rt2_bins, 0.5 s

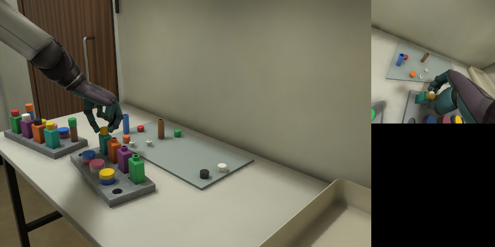R 509 133 93, 2 0 -100, 83 -55 2, 18, tips 15 29 124, 24 62 126, 6 63 125, -10 43 56, -22 42 51. Base. Camera 32 -572 430, 70 61 -37, 66 -75 1

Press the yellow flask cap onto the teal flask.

0 136 121 144 121 119 128 168 128 124 128 127 135 128 128 133 128 128 126 134 128 127 133 128 128 128
